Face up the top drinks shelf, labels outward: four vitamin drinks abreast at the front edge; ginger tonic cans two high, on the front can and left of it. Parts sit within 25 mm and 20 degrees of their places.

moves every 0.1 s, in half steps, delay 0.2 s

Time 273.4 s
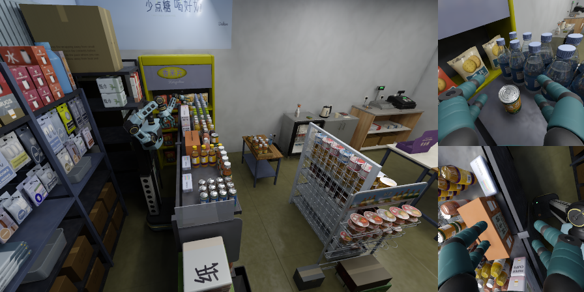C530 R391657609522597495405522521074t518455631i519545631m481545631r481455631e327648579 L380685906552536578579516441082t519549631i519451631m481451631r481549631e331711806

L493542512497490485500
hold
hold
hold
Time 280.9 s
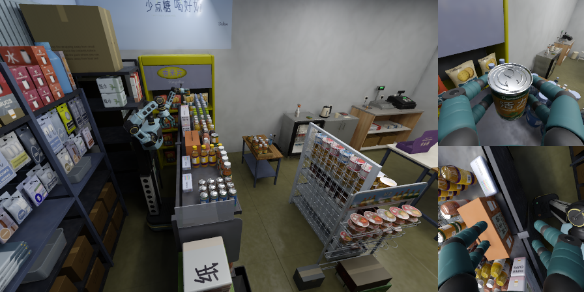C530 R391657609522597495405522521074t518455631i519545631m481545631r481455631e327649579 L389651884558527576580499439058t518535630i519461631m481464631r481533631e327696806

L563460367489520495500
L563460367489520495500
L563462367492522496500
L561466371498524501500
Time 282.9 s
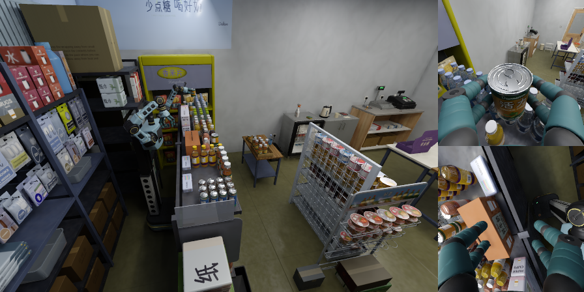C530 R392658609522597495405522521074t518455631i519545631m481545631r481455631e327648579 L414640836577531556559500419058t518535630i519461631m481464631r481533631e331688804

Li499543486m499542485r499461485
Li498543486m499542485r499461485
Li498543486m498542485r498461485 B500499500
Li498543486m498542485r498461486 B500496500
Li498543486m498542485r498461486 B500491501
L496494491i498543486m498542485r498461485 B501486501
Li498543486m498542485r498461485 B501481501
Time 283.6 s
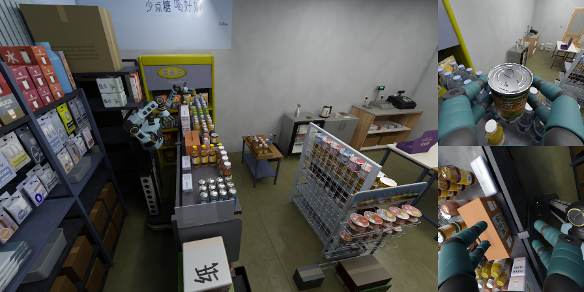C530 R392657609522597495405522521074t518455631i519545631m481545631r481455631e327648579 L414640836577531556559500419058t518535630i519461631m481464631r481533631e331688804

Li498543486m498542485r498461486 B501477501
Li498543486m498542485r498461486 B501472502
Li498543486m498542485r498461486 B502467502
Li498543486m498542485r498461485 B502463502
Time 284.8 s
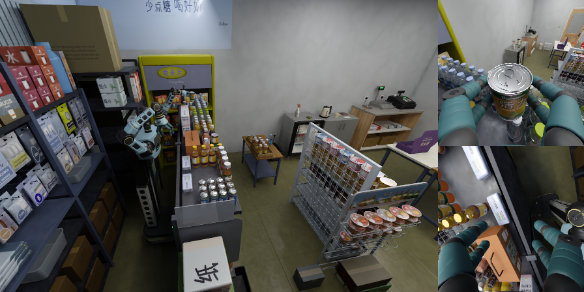C530 R399658565522597495404522519074t518455631i519545631m481545631r481455631e334649536 L417640792576531557560500420058t518535630i519461631m481464631r481533631e335687762

Li498543486m498542485r498461485 B503434504
Li498543486m498542485r498461485 B503431504
Li498543486m498542485r498461485 B504430504
Li498543486m498542485r498461486 B504428504
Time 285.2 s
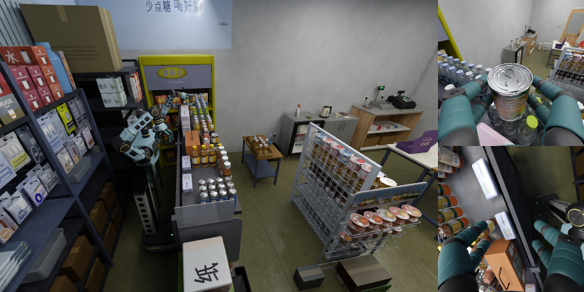C530 R403658540522597496404522518074t518455631i519545631m481545631r481455631e339649511 L419640767575531558561500421058t518535630i519461631m481464631r481533631e337687736

Lt501473493i498543486m498542485r498461486 B504427504
Li498543486m498542485r498461485 B503426504
Li498543486m498541485r498461485 B503426504
Li498543486m498541485r498461485 B503426504
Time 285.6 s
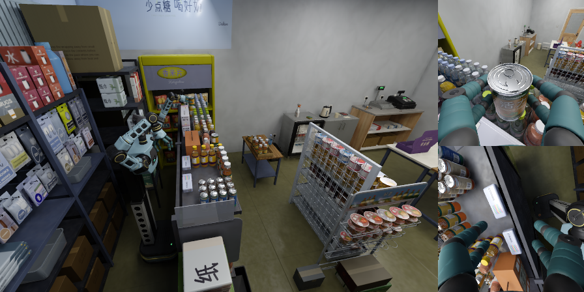C530 R409658511522597496404522517074t518455631i519545631m481545631r481455631e345649482 L422640739575531559562500421058t519535630i519461631m481464631r481533631e340688707

Li498543486m498541485r498461485 B504425505
Li498543486m498541485r498461485 B504426505
Li498543486m498541485r498461485 B504427504
Li498543486m498541485r498461485 B503428504
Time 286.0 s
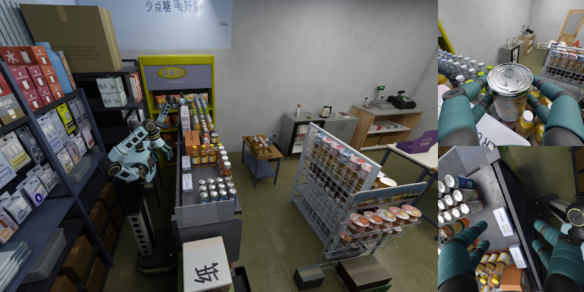C530 R415657482522597496404522516074t518455631i519545631m481545631r481455631e351648452 L425640710574531560563500422058t519535630i519461631m481464631r481533631e344688677

Li498543486m498541485r498461485 B503429504
Li498543486m498541485r498461485 B503431504
Li498543486m498541485r498461485 B503433504
Li498543486m498541485r498461485 B503436504
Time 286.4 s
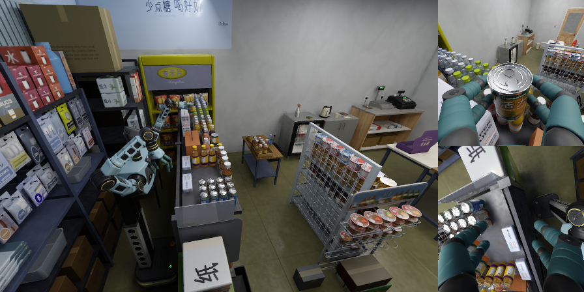C530 R421658454522598496404522515074t518455631i519545631m481545631r481455631e357648423 L428640682573531561564500423058t519535630i519461631m481464631r481533631e347688648

Li498543486m498541485r498461485 B503438504
Li498543486m498541485r498461485 B503441503
Li498543486m498541485r498461485 B503444503
Li498543486m498541485r498461485 B502448503
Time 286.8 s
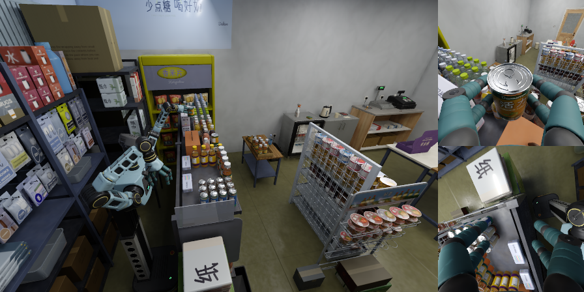C530 R427658429522597497403522513074t518455631i519545631m481545631r481455631e363648397 L431640657573531561565500424058t519535630i519461631m481464631r481533631e351688622

Li498543486m498541485r498461485 B502451503
Li498543486m498541485r498461485 B502455503
Li498543486m498541485r498461485 B502459502
Li498543486m498541485r498461485 B502463502
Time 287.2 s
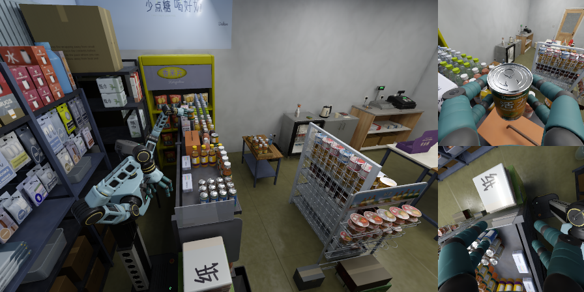C530 R431658409522597497403522513074t518455631i519545631m481545631r481455631e369648376 L434640636572531562565500424058t519535630i519461631m481464631r481533631e354688601

Li498543486m498541485r498461485 B502467502
Li498543486m498541485r498461485 B501472502
Li498543486m498541485r498461485 B501477501
Li498543486m498541485r498461485 B501481501
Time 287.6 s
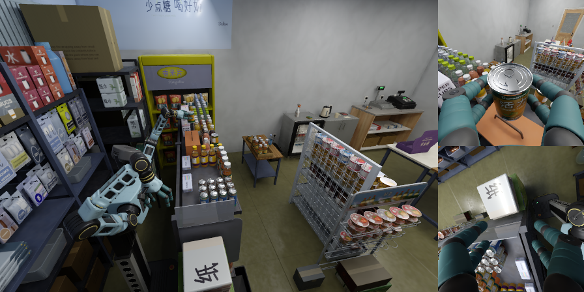C530 R435658395522597497403522512074t518455631i519545631m481545631r481455631e373648361 L437640622572531562566500425058t519535630i519461631m481464631r481533631e357688586

Li498543486m498541485r498461485 B501486501
Li498543486m498541485r498461485 B500491501
Li498543486m498541485r498461485
Li498543486m498541485r498461485
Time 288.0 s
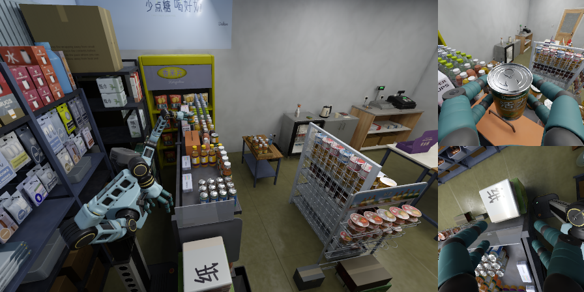C530 R437658388522597497403522512074t518455631i519545631m481545631r481455631e375649353 L438640616571531563566500425058t519535630i519461631m481464631r481533631e358688578

Li498543486m498541485r498461485
Li498543486m498541485r498461485
Li498543486m498541485r498461485
Li498543486m498541485r498461485
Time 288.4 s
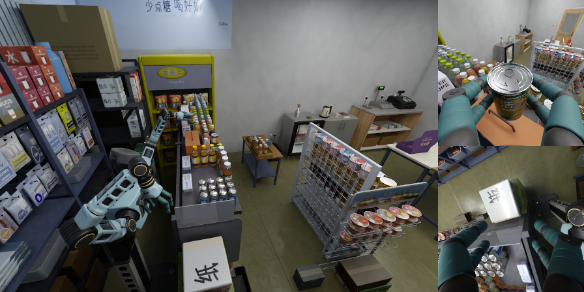C530 R437657389522597497403522512074t518455631i519545631m481545631r481455631e375648352 L437640616571531563566500425058t519535630i519461631m481464631r481533631e358688577

Li498543486m498541485r498461485
Li498543486m498541485r498461485
Li498543486m498541485r498461485
Li498543486m498541485r498461485
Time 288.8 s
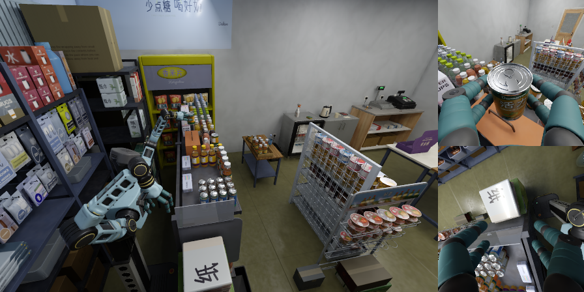C530 R437658388522597497403522512074t518455631i519545631m481545631r481455631e375649352 L437640616571531563566500425058t519535630i519461631m481464631r481533631e358688577

Li498543486m498541485r498461485
Li498543486m498541485r498461485
Li498543486m498541485r498461485
Li498543486m498541485r498461485
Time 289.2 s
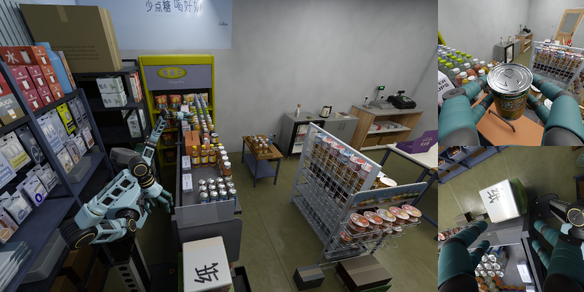C530 R437658389522597497403522512074t518455631i519545631m481545631r481455631e375648352 L437640616571531563566500425058t519535630i519461631m481464631r481533631e358688577

Li498543486m498541485r498461485
Li498543486m498541485r498461485e487494498
Li498543486m498541485r498461485
Li498543486m498541485r498461485e477484494
Li498543486m498541485r498461485e474486494
